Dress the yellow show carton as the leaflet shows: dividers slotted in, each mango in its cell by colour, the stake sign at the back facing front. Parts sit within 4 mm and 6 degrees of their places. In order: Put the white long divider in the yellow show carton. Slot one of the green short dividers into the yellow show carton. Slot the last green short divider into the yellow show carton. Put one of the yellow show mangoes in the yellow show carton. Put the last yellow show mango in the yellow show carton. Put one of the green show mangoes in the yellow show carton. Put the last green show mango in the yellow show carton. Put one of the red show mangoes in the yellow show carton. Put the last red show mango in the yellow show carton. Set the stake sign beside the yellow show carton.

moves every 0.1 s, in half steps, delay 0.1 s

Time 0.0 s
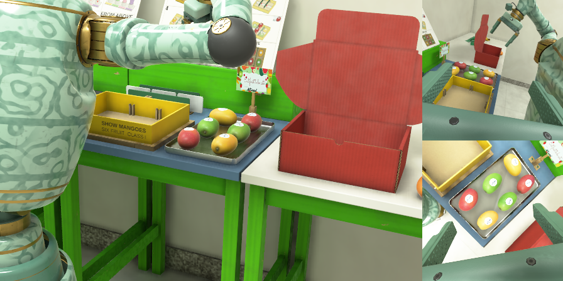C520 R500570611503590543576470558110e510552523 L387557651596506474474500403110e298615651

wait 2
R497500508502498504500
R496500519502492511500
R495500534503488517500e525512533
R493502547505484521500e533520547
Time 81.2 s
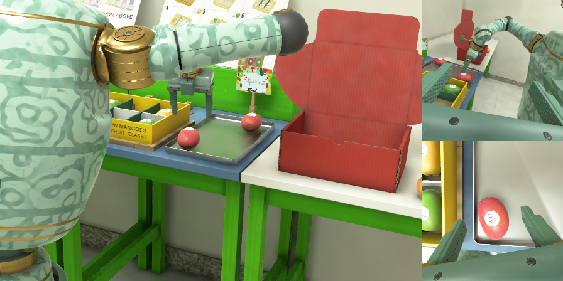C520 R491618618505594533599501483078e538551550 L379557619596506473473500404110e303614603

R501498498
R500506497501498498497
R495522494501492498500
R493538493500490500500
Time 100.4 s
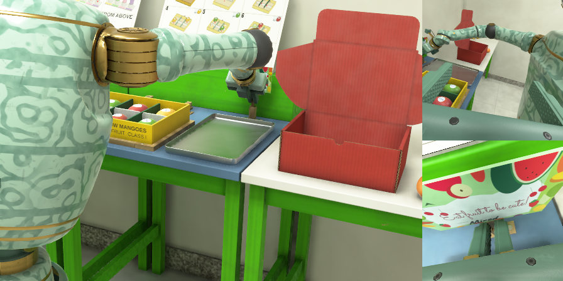C520 R536625684528571565592500460007e524566580 L379557620596506473473500404110e303614603

R500444497
R497434498e505462494
R490430497e502458494
R456446496
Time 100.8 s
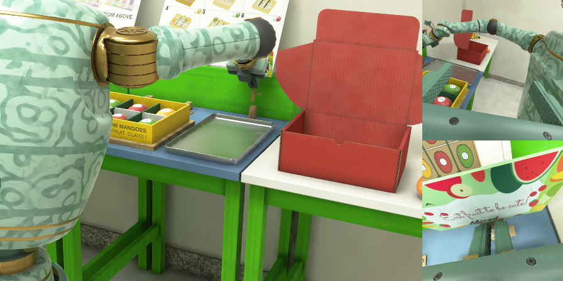C520 R536612684528571565592501460007e525559578 L379557619596506473473500404110e303614603

R421468497
R402486499
R397496500
R395502498497500500500
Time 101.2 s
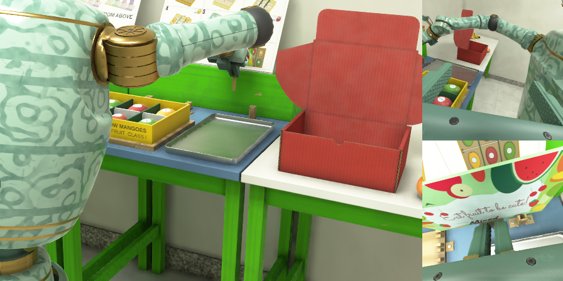C520 R519606684528571565592500460007e524553579 L379557619596506473473500404110e303614603

R395502498e465482534
R395500498
R395500498
R395500498
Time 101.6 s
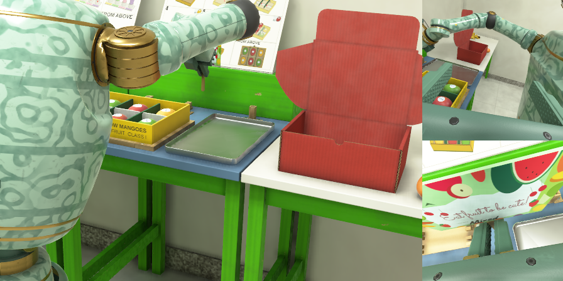C520 R496607684528571564592500460007e517550587 L379557619596506473473500404110e303614603

R395500498499500502500
R395500498
R396502497
R409502496
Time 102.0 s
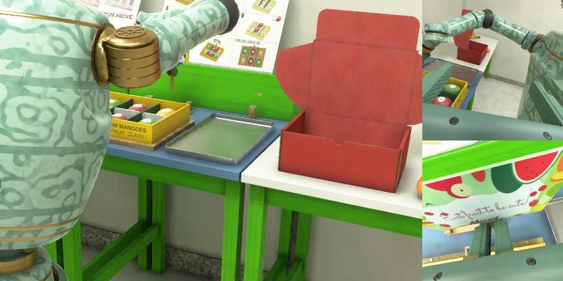C520 R473607683528572564592500460007e505549595 L379557619596506473473500404110e303614603

R425502498497498500500e447492526
R451506499
R474512499
R491510499
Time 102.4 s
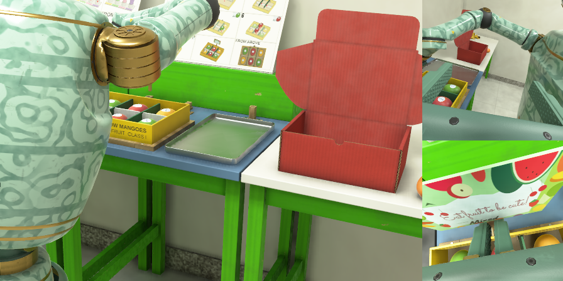C520 R458608683527573563592500460007e494548601 L379557619596506473473500404110e303614603

hold
hold
hold
R501504498
R500508500503502500500
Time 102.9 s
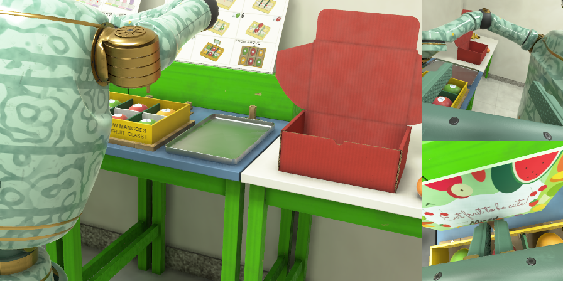C520 R458609683527572563592500460007e494549601 L379557619596506473473500404110e303614603

R500508500
R501508498
R501510498
R500510500
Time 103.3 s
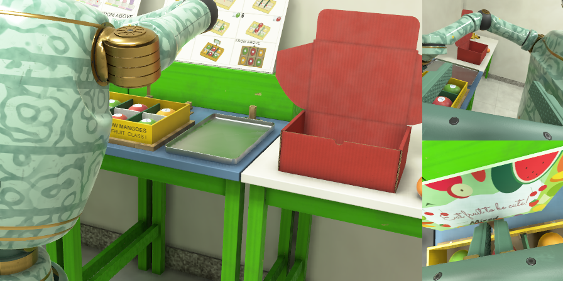C520 R458612683528572564591500460007e493550602 L379557619596506473473500404110e303614603

R500508500
R498508499
R500510497
R501510498
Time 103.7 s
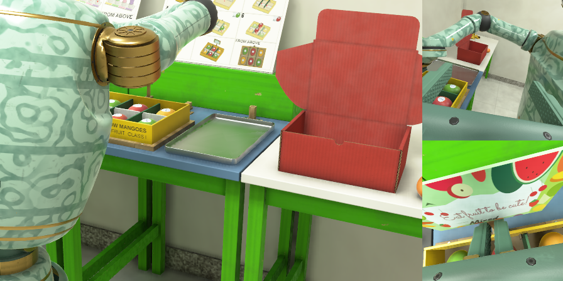C520 R458614683528572564591500460007e493551602 L379557619596506473473500404110e303614603

R501510498
R501510498
R501510498
R501508498
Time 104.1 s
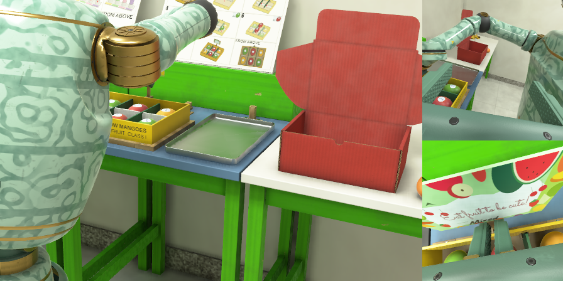C520 R458616683528572564592501460007e493553602 L379557619596506473473500404110e303614603

R501508498
R501510498
R501512498
R501510498
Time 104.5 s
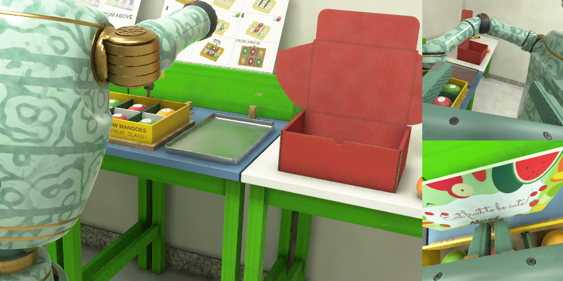C520 R458618683528572564592501460007e493554602 L379557619596506473473500404110e302614603

R501510498
R501510498
R501510498
R501510498
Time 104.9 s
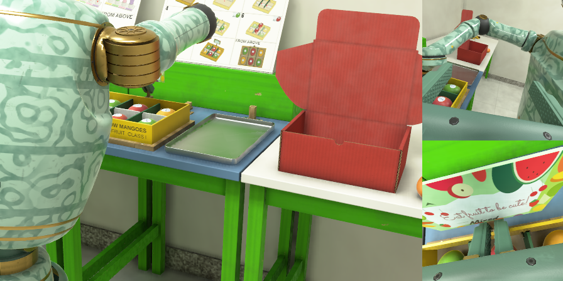C520 R458621683528572564592500460007e493556603 L379557619596506473473500404110e303614603

R501510498
R501508498
R501508498
R501508498
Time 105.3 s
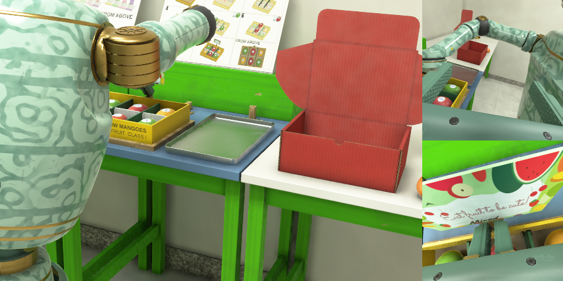C520 R458622683528571564592501460007e493557603 L379557619596506473473500404110e303614603

hold
R500500500500500500500
R501500498
hold
hold
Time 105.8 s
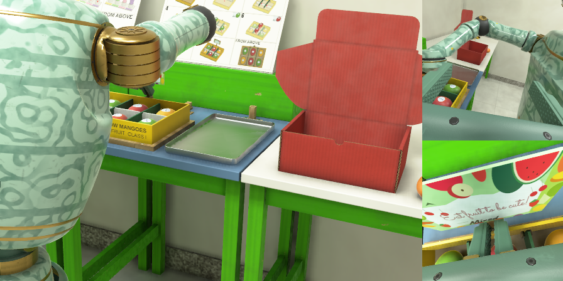C520 R458622683528571564592501460007e493557603 L379557619596506473473500404110e303614603

hold
hold
R501500498498500499523
hold
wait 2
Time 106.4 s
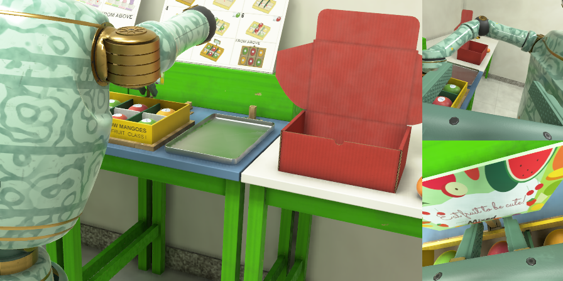C520 R458623683528572564592500460030e493557603 L379557619596506473473500404110e303614603

R498494496
R495484486
R491472474500500500504
R485454459
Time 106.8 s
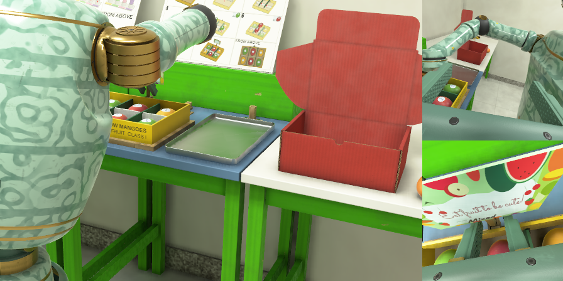C520 R458621682528572564592500460030e493556603 L379557620596506473473500404110e303614603

R488442445497500500508
R509440430493500503500
R533446420489500505505
R554458421486500505500
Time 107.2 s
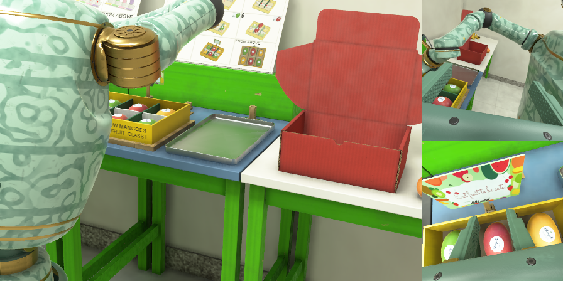C520 R456610670527573563592500460039e499546598 L379557619596506473473500404110e303614603

R569466424485502504505
R574468425484502506500
R574468425484500506506e572478421 Le498500499
R574470425484500506500e566480415
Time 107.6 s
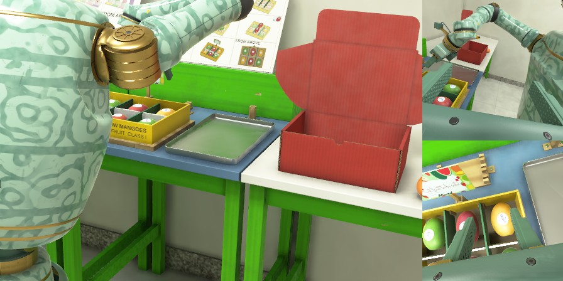C520 R470602654524580555592500460049e515539585 L379557620596506473473500404110e303614603

R571472428484500506503e558488416
R564474435486500505500e547492421
R551478446489502505500e535496434
R535484461490502503500e523500455
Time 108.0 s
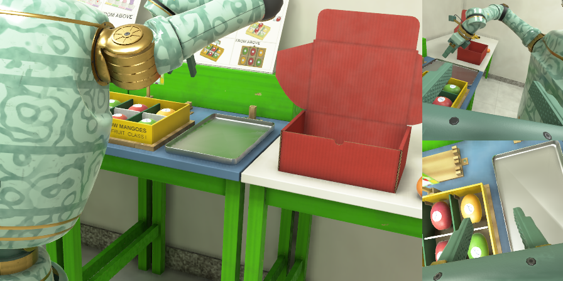C520 R485596638520586547592500460058e528536566 L379557619596506473473500404110e302614603

R522490476493500503500
R511496488
hold
hold
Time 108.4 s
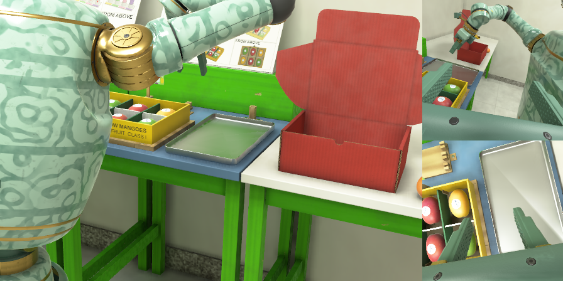C520 R490593632519588543592500460058e532537559 L379557619596506473473500404110e302614603

hold
hold
hold
hold
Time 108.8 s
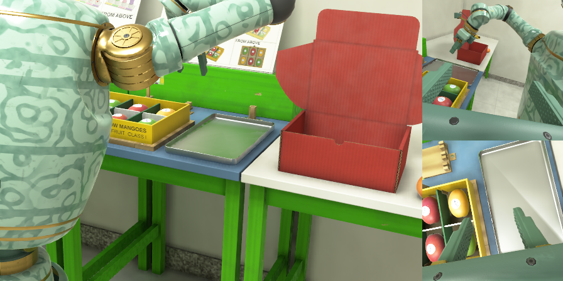C520 R490593632519589543592500460058e532536559 L379557619596506473473500404110e302614603

hold
hold
hold
hold
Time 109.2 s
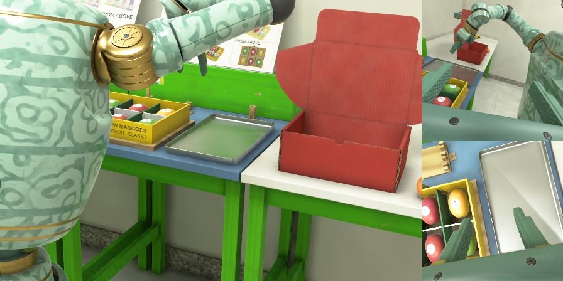C520 R490593632519589542592500460058e532536559 L379557619596506473473500404110e302614603

done
